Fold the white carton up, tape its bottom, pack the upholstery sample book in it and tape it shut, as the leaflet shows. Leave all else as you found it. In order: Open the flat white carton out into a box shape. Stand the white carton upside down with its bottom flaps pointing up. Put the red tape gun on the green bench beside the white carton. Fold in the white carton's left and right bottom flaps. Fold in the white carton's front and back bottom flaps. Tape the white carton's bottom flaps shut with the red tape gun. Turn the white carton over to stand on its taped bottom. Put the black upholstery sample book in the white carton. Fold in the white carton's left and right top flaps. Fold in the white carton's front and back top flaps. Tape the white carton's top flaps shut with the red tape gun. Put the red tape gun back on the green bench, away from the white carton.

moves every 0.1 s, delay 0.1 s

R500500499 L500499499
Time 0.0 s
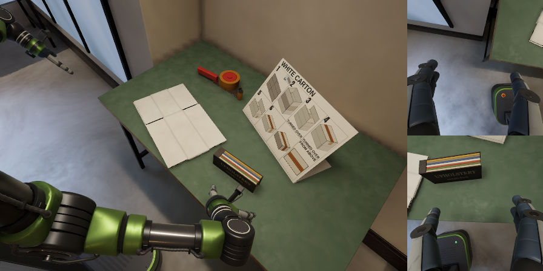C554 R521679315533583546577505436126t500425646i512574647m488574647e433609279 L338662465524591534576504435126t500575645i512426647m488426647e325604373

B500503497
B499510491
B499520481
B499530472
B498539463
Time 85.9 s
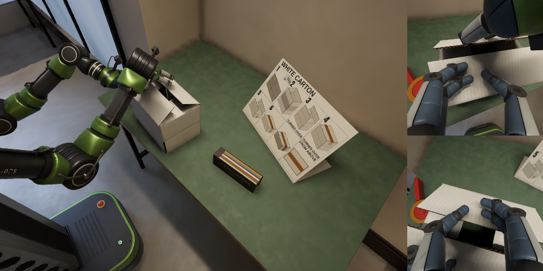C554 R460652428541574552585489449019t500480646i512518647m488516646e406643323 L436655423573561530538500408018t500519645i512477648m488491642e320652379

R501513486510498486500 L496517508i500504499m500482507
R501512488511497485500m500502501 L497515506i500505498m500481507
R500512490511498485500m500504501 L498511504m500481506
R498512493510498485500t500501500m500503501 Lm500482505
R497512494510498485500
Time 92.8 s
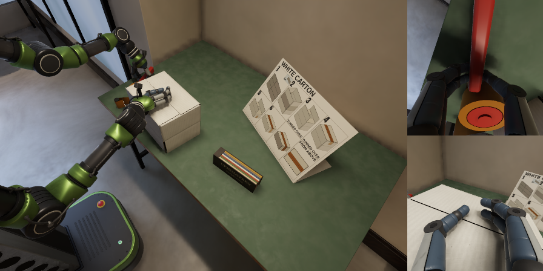C554 R458661422559519578580470447020t500481646i512518647m488517646e390652298 L417705491500600500594500466016t500518645i512485647m488485646e352629428

L499481495504500499500
L497463489508500497500t500478490
L494449482511500495500
L491445476512500495500
L489445470513500495500
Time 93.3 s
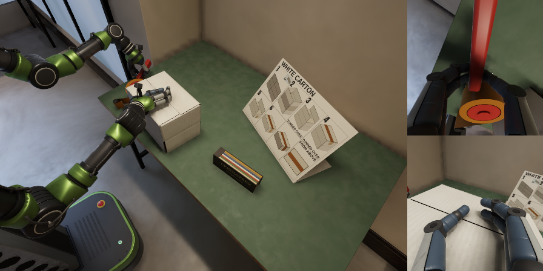C554 R458661422559519579580470447020t500481645i512518647m488517646e390652298 L416691486504599512594500466016t500518645i512485646m488484647e345639416

L487447466513500495500
L486451461513500495500
L485456457512500495500i500519493m500518492
L484462455513500495500
L483468454513500495500
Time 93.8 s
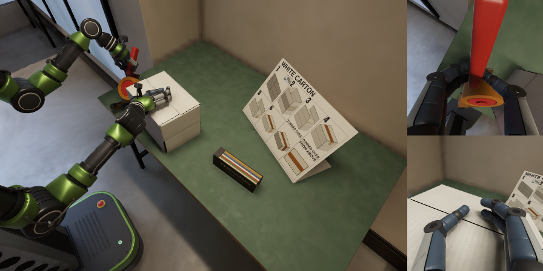C554 R458661422559519579580470447020t500481646i512518647m488517646e390652299 L410671470512594532594500466016t500518645i512485646m488484647e334649396

L484475455515500494500
L485480458517500494500
L486480461519500493500
L486477463520500493500
L485472467519501492500
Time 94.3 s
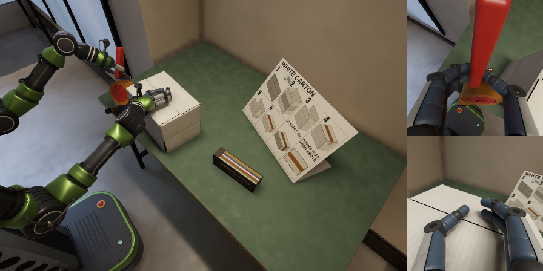C554 R458661422559519578580470447020t500481646i512518647m488517646e390652299 L404662454519582554594500466016t500518645i512485646m488484647e320652380

L484469473518501492500
L485466494513503491500
L487462517508506491500
L496455530504509490500
L507448528503511489500
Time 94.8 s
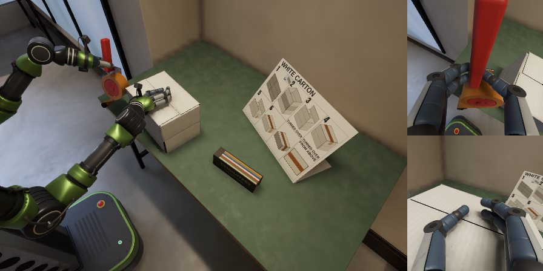C554 R458661422559519578579470447020t500481646i512518647m488517646e390652299 L398645451533565568592495460016t500518645i512485647m488484647e309652369

L520443517503512488500i500518493m500519491
L528443506503513488500
L534445495504512489500
L537448487504512490500
L540452480503511490500
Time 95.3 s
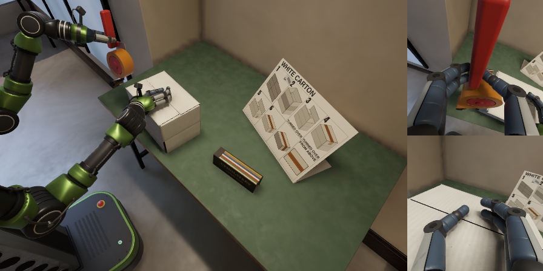C554 R458661422559519579580470447020t500481646i512518647m488517646e390652299 L409623455554555564582484445016t500518645i512485647m488484646e319652380

L542456476503511490500
L543460472503510491500
L544462469503509491500
L544465466503508492500
L544468464502508493500
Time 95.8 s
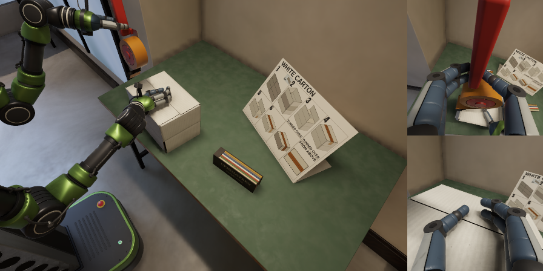C554 R458661422559519578580470447020t500481646i512518647m488517646e390652299 L428605444569544557570477433016t500518645i512485647m488484646e332650389

L544472461502507494500
Rt500496500 L543476459502506495500
L531483468501504496500
L517491481
Rt500496501 L504496494
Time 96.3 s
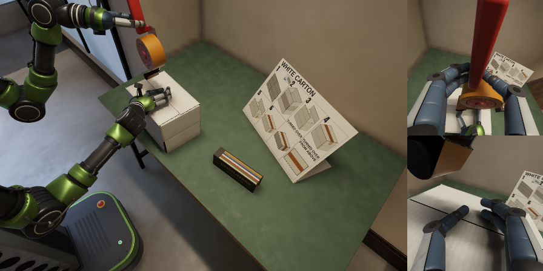C554 R459661422559519579580470447021t500480645i512518647m488517646e390652299 L447595428577537553563475426016t500518645i512485647m488484646e345647390

hold
hold
Rt500497501 L499499500500500499500
hold
L504499494
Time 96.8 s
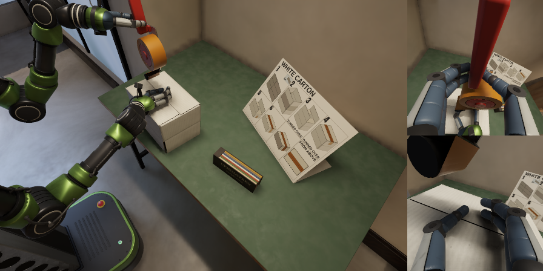C554 R459661422559519579580470448020t500480645i512518647m488517646e390652299 L447594428577536552562474426016t500518645i512485647m488484646e345647390

L515500480
L526501466500500500500
L534502456501500500500
L536502454
L536502454502500500500
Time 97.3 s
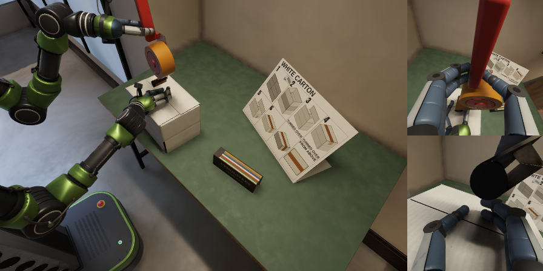C554 R459661422559519579580470448020t500481645i512518647m488517646e390652299 L458595415577536553563476426016t500518645i512485647m488484646e350646385

Rt500497502 L535502454
L535502454501500500500
L535503455501500500500t500479491m500520491
L533507458
L528515464501501500500
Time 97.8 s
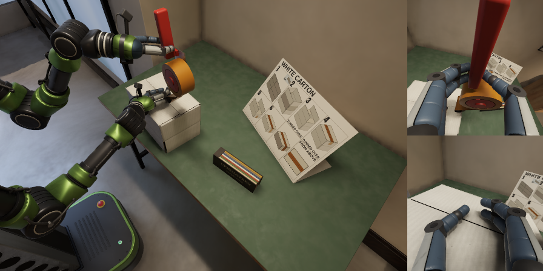C554 R458661422559519578580470447020t500481646i512518647m488517646e390652299 L474597395576536554563478426016t500518645i512485647m488484646e359642377

Rt500496500 L520527474501501500500
L512540483
Rt500497500 L505549491
L499552499498500498500
L490551508496500496500
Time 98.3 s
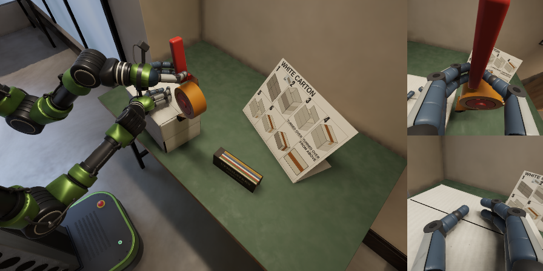C554 R459661422559519578580470447020t500480646i512518647m488517646e390652299 L480614388576535554563479425016t500518645i512485647m488484646e354645374

L484543515495500496500
L482527517497499498500
L484511516500499500500
L486502514502499502500
L488500512505499504500
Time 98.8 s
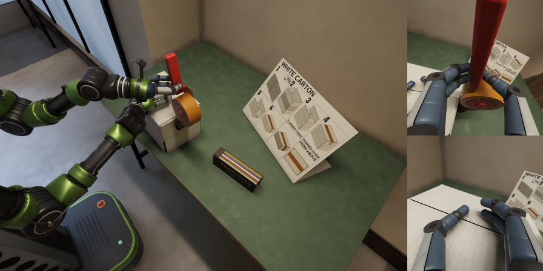C554 R459661422559519579580470447020t500480646i512518647m488517646e390652299 L474626394576535554563475427016t500518645i512485647m488484646e343649377

L491500509509498508500
L493499507513497511500
Rt500498500 L495499505516496513500i500521491
L494499505514496512500
L494497507t500480492i500524489
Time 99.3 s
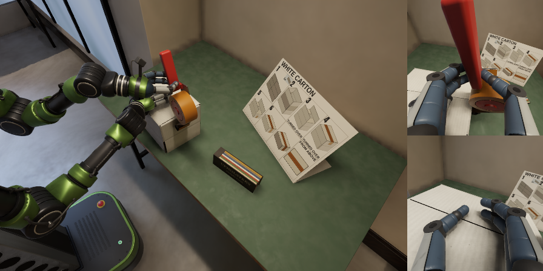C554 R459661422559519578580470447020t500480645i512518647m488517646e390652299 L472626397570536561567494426016t500517645i512482649m488486646e344648376

L493494509503498503500
L492492510500499500500i500526488m500517492
L492491510499499499500
Rt500499501 L492491510499499499500
L492492510499499498500
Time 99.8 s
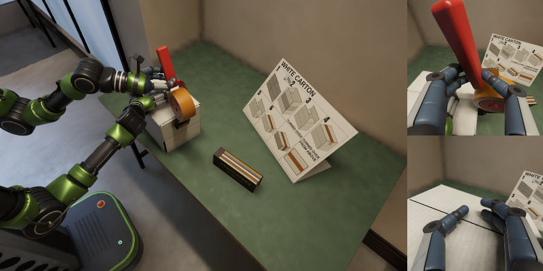C554 R459661422559519579580470447021t500480645i512518647m488517646e390652299 L469624400569537563569495427017t500518645i512481649m488486646e344648377

L492492511498499498500
Rt500499500 L492493511498499498500
L492493511498499498500
Rt500499500 L492492510498500498500i500527487m500515493
L492491510498500498500
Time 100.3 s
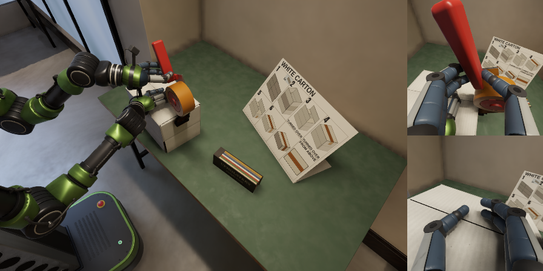C554 R458661422559519579580470447020t500481646i512518647m488517646e390652299 L466621404570537561569487429017t500518645i512481649m488487646e342649378

L493490509498500497500
L493489509497500497500
L492490509497501496500
L490492511497501496500
Rt500499500 L489496512497501497500
